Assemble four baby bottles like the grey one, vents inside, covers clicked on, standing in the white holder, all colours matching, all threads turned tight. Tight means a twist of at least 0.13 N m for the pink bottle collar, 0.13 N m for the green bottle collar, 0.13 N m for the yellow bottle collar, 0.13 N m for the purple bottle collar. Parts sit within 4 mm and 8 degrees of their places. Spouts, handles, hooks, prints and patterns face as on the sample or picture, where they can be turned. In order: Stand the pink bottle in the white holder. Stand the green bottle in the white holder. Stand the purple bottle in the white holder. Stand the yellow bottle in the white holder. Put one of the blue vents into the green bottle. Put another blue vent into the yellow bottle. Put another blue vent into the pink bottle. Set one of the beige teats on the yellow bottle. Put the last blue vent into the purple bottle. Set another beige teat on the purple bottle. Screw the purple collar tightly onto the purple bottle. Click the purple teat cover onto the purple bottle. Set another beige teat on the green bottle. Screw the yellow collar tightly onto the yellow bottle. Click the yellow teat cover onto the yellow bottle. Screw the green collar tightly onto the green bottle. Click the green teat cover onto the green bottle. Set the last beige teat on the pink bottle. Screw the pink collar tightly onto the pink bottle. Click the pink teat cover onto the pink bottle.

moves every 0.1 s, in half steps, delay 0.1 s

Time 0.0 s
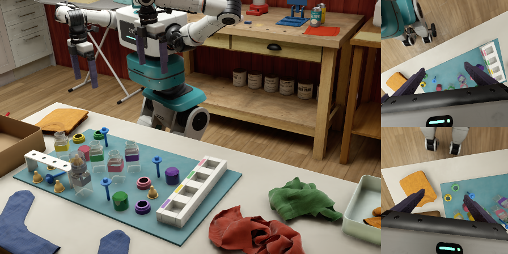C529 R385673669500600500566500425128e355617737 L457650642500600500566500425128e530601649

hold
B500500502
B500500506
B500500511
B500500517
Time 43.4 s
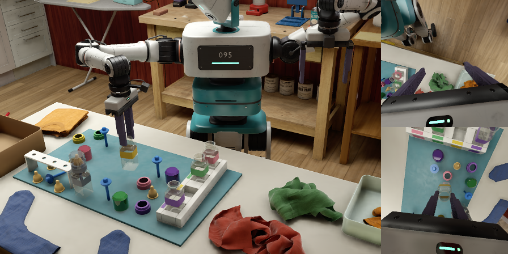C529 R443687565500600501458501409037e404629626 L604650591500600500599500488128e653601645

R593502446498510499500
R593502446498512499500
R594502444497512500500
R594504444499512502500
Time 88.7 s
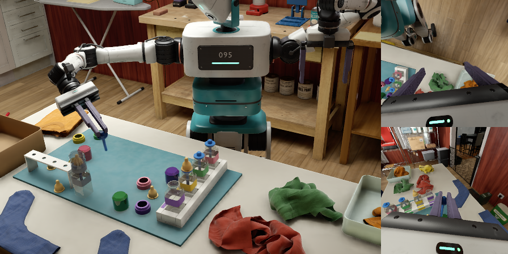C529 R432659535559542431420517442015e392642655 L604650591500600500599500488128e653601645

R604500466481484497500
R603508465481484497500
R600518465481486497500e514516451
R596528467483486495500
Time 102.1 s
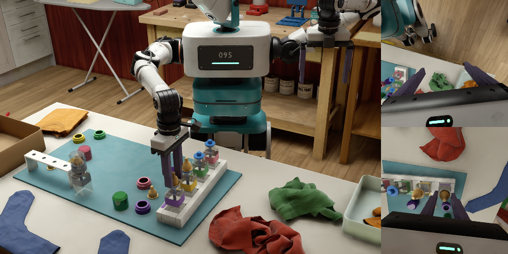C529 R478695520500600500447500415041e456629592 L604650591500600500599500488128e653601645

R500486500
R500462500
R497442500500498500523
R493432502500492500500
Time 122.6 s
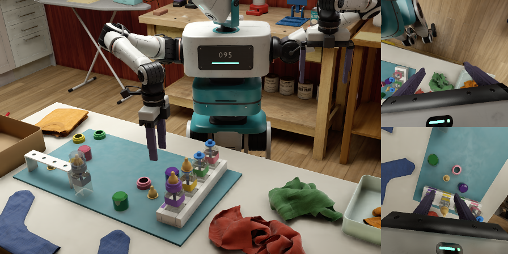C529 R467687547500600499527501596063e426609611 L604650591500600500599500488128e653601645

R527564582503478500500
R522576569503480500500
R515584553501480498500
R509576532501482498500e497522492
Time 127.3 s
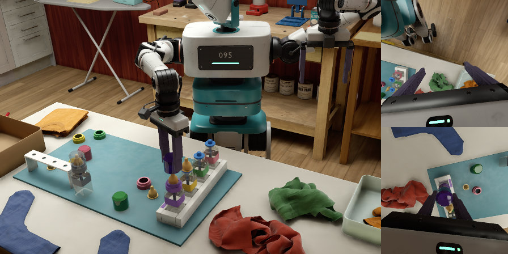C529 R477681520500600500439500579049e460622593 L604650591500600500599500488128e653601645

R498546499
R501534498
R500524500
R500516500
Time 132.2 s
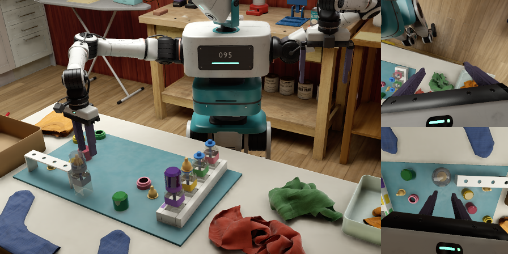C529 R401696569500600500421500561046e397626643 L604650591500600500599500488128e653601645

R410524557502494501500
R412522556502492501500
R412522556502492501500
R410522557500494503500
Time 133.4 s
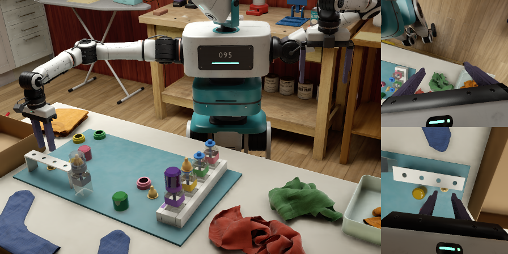C529 R357707597500600500415500552046e391638664 L604650591500600500599500488128e653601645

hold
R501526498
R500554500
R500570500
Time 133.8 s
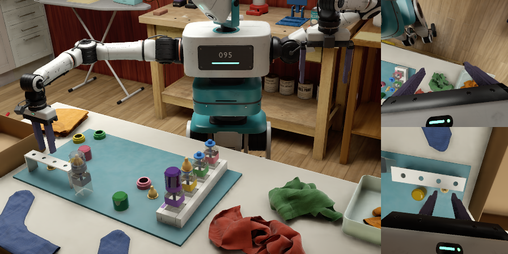C529 R358710597500600500415500552046e391639664 L604650591500600500599500488128e653601645

R500572500
R500562500
R500544500
R500522500
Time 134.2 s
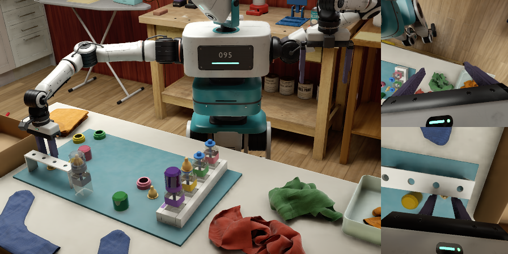C529 R358725596500600500415500552046e391640662 L604650591500600500599500488128e653601645

hold
R500500500
R500500500500500500479
hold
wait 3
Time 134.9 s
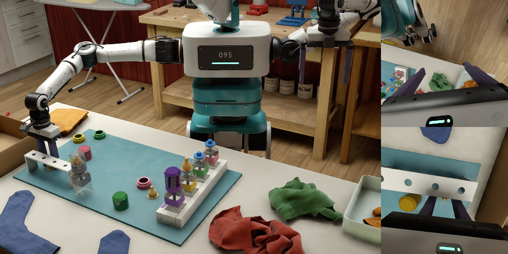C529 R358726596500600500415500552046e391640661 L604650591500600500599500488128e653601645

hold
hold
hold
R500478500
R500450500
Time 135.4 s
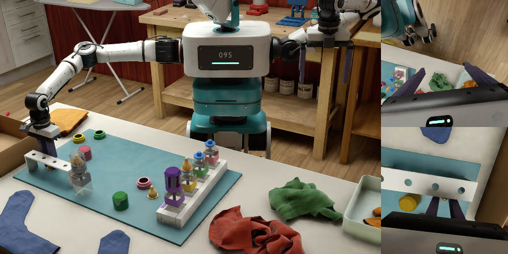C529 R358725596500600500415500552028e391640662 L604650591500600500599500488128e653601645

R500424500
R501406498500498500500
R508398497500488500500
R520404496501478498500
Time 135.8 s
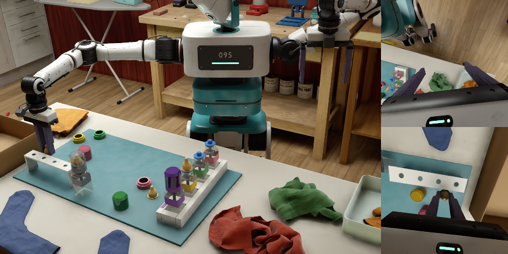C529 R358705596500600499413500549028e391639665 L604650591500600500599500488128e653601645

R542422489503472500500
R567444481502468501500
R585470476500468500500
R597488474501466498500
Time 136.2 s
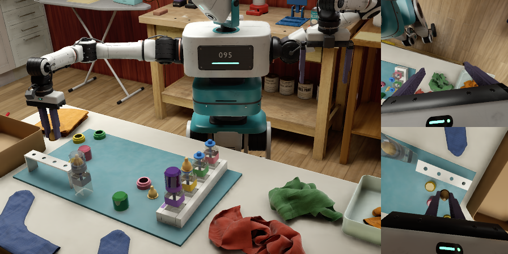C529 R369693593499600499405499530028e391637665 L604650591500600500599500488128e653601645

R603496473501466498500
R604498472501466498500
R603498470500466497500e504482474
R603498470500464497500
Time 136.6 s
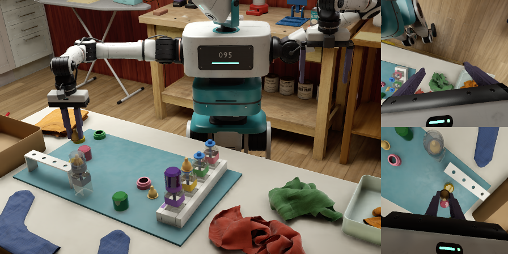C529 R391692587499600500400499505028e391636662 L604650591500600500599500488128e653601645

R603498470498464499500
R604498472498466499500
R604498472501466498500
R603498470501466498500e516472445
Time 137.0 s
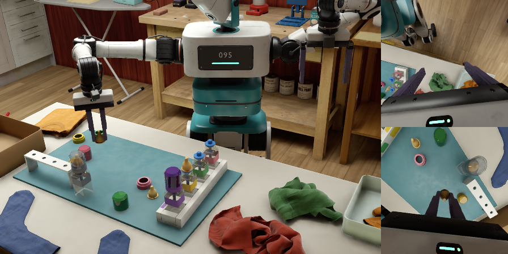C529 R414691581499600500402499478028e392632654 L604650591500600500599500488128e653601645

R602498472500466497500e522470442
R602496472498466499500
R603496470498464499500
R603498470501464498500
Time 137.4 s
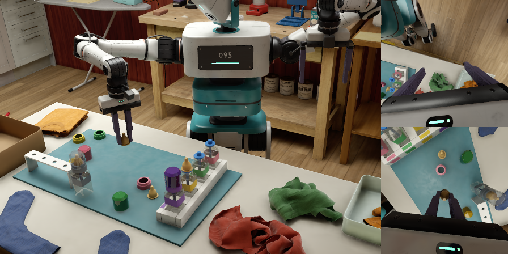C529 R437690575499600500412499453028e397626641 L604650591500600500599500488128e653601645

R603498473501466498500
R602498472498466499500e548476433
R603496470498466499500
R603496470498466499500
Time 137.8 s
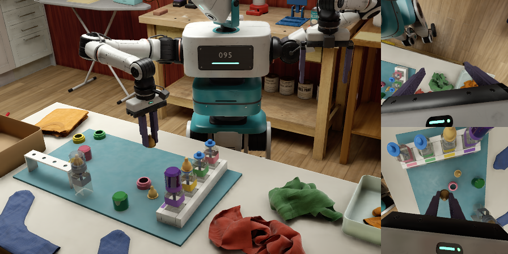C529 R459690569499600500427500431028e407621625 L604650591500600500599500488128e653601645

R602498472500466497500
R602498472500466497500
R602498472498466499500
R596498472498468499500e576492450
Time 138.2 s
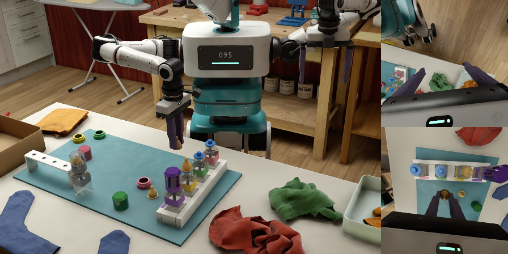C529 R482689562500600500448500415028e421619610 L604650591500600500599500488128e653601645

R577498479500474500500
R554498486500482500500
R528500492498490499500
hold
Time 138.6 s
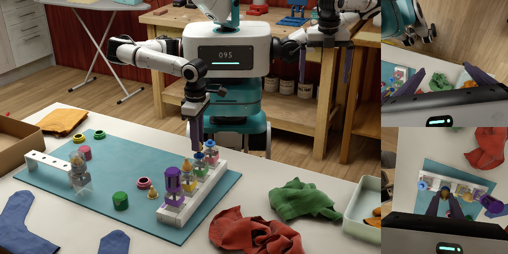C529 R497689558499600501463500407028e435618601 L604650591500600500599500488128e653601645

hold
hold
R500514500
R501528498
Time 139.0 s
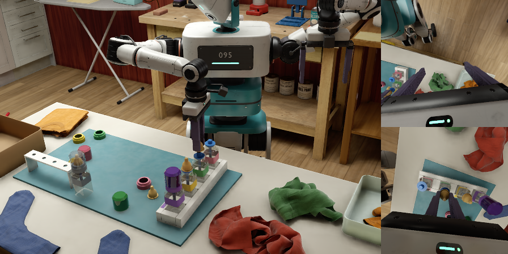C529 R498689558500600500464500407028e436618601 L604650591500600500599500488128e653601645

R500528500
R500520500
R498512499
hold
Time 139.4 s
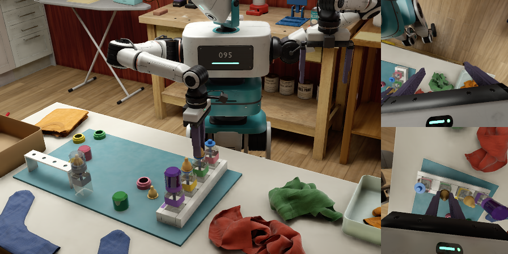C529 R498695558500600500464500407028e436621600 L604650591500600500599500488128e653601645

R500500500
hold
R500500500500500500514
hold
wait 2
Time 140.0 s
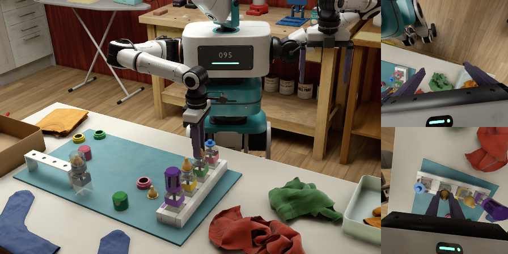C529 R498695558500600500464500407028e436621600 L604650591500600500599500488128e653601645

hold
hold
R500496500
R500478500500498500500
R499456502500496500523
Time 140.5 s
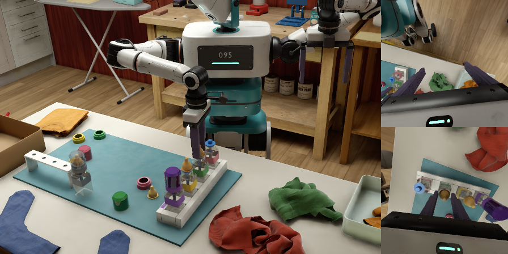C529 R498695558500600500464500407042e436621600 L604650591500600500599500488128e653601645

R492446506500494500500
R481448513500494500500
R461472527500494500500
R442498542500492500500
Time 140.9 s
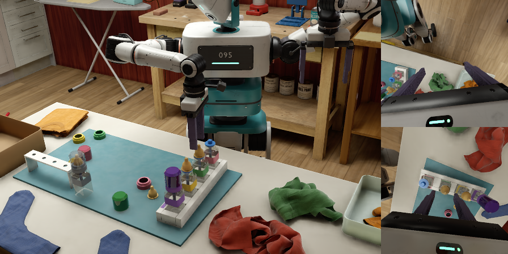C529 R496684559500600500467500406065e434617603 L604650591500600500599500488128e653601645

R427516553500492500500
R419522556502492501500e424510556
R416524559502490501500
R416524559502490501500
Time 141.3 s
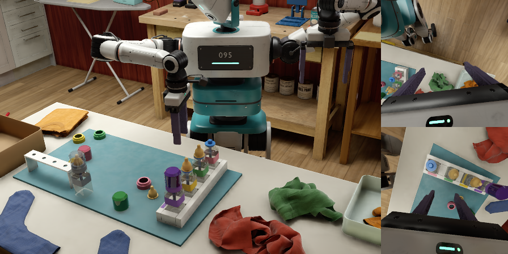C529 R480686570500600499473499404065e418618613 L604650591500600500599500488128e653601645

R415526558502490501500
R416526559503490500500
R416526559503492500500
R416526559502492501500
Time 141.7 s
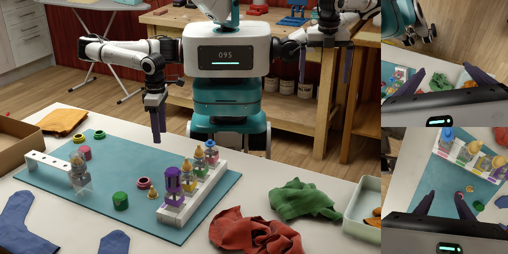C529 R462692583500600499481500402065e403625630 L604650591500600500599500488128e653601645

R416526559502490501500
R416526559502490501500
R415526558502492501500
R415524558502492501500
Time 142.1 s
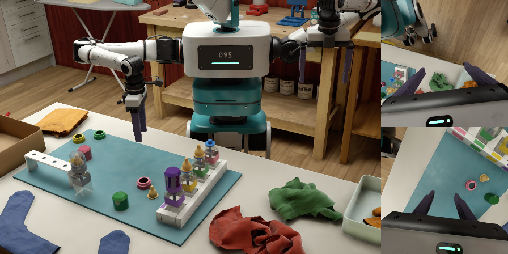C529 R441698598501600500489500401065e391636658 L604650591500600500599500488128e653601645

R416524559502490501500
R416524559502490501500
R416526559500490500500e515544601
R416526559500490500500e522544594
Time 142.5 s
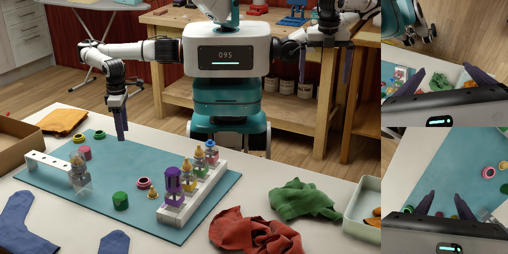C529 R425703609501600500495500400065e391643676 L604650591500600500599500488128e653601645

R417526558500490503500e526538589
R415526558500490503500e530532574
R415524558502492501500
R415524558502492501500
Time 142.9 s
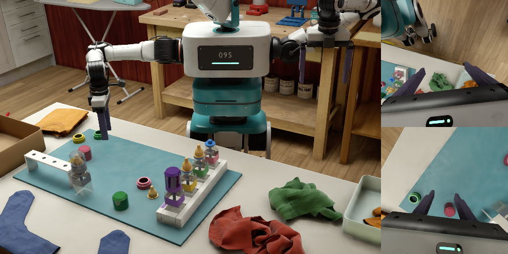C529 R406709622501600499502499400065e397652696 L604650591500600500599500488128e653601645

R416526559502490501500e529516549
R416524559500490503500e528514543
R416524557500490503500e524512534
R421524553502490501500
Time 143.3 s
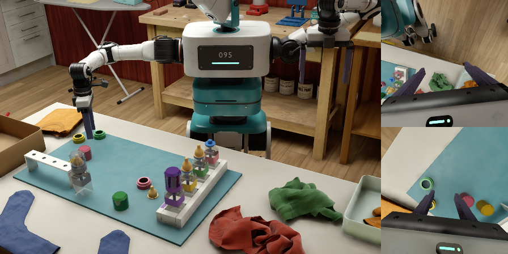C529 R385715637501600500510500401065e405656710 L604650591500600500599500488128e653601645

R438520544502492501500
R455512533
R477506517499498502500
hold
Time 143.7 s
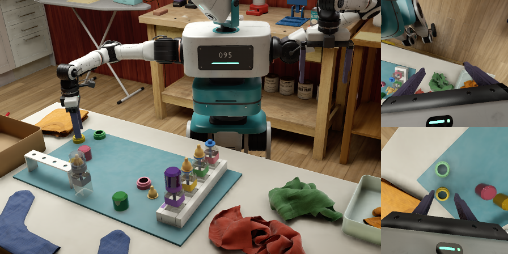C529 R374719645501600500515500401065e406656712 L604650591500600500599500488128e653601645

R498500499
R498500499502500501500
R500500500
R500502500
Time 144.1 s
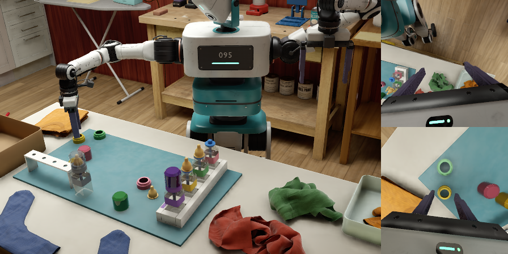C529 R373719646500600500515500401065e407656713 L604650591500600500599500488128e653601645

R500518500e501510498
R500536500
R500540500
R500532500
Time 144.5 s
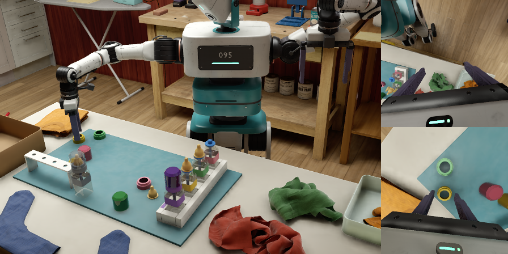C529 R373723646500600500515500401065e407657712 L604650591500600500599500488128e653601645

R501516498
hold
R500500500
R500500500500500500481
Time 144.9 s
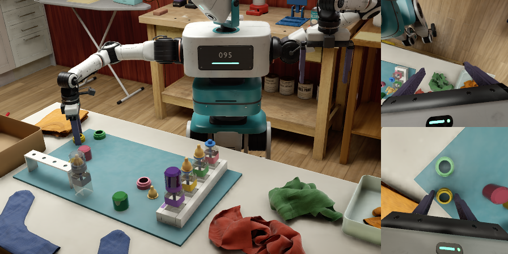C529 R373727646500600500515500401065e407657712 L604650591500600500599500488128e653601645

hold
hold
hold
hold
hold
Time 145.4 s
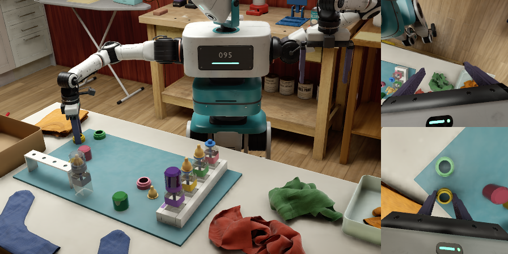C529 R373727645500600500515500401049e407657712 L604650591500600500599500488128e653601645

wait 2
R503476497500496500500
R508450494500490500500e498498499
R524434479500480500500e492496491
R541430462500474500500e485490481
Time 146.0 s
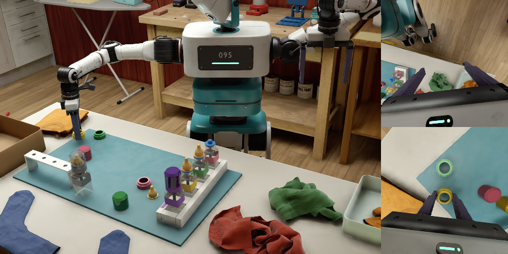C529 R374720644500600500520500402049e407656712 L604650591500600500599500488128e653601645

R560444444501470498500e475488468
R572462433501468498500e470486458
R577472427501468498500e467484447
R580478427498470499500e468480440
